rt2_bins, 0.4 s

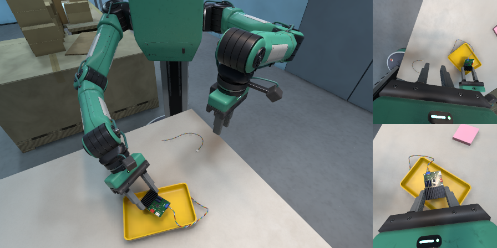R 840 5 68, 29 51 -81, 87 -49 0, 50. L 726 206 250, -4 -6 -100, 79 -61 0, 29. Camera 1131 130 617, -74 -3 -67, -4 100 0

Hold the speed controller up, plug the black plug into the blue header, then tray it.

0 128 128 123 128 128 128 163 128 128 128 128 128 128 187
